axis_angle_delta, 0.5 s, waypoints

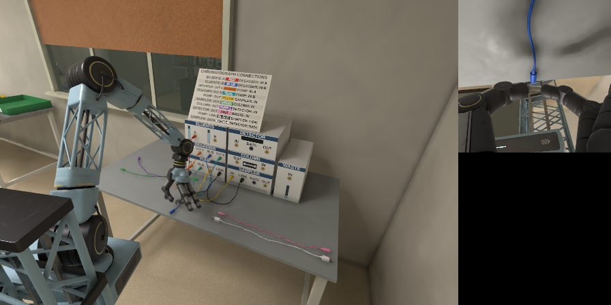R 491 -115 49, -38 6 -92, -35 -93 9, 17, tips 0 -21 157, 30 124 158, 0 19 160, -30 123 159. Base. Camera -340 -492 774, 88 13 -45, 16 -99 4

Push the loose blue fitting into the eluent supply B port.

position: -0.5 -0.1 -4.2; rotation: 0.02 0.11 0.99 1.0; gripper: 1.7; thumb: 0.0 0.0 0.0; index: 0.0 0.0 0.0; middle: 0.0 0.0 0.0; ring: 0.0 0.2 -0.1
base: 0.0 0.0 0.0
